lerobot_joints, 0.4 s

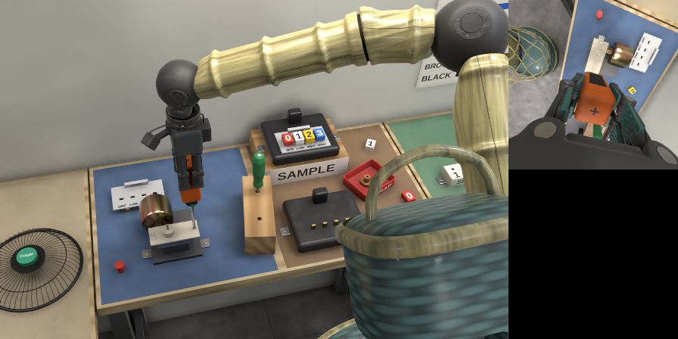R joints 129 11 62 97 127 69 -18, 679 131 1101, 2 1 -100, 100 -4 2, 42. Torso joints 618. Camera -137 248 1950, 66 -21 -72, -29 -96 1
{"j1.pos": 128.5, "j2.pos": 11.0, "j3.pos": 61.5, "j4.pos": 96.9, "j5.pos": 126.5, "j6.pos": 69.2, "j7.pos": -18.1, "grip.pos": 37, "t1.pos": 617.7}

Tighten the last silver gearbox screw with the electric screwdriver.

{"j1.pos": 128.5, "j2.pos": 11.6, "j3.pos": 62.5, "j4.pos": 97.0, "j5.pos": 126.4, "j6.pos": 70.3, "j7.pos": -21.2, "grip.pos": 28, "t1.pos": 617.2}
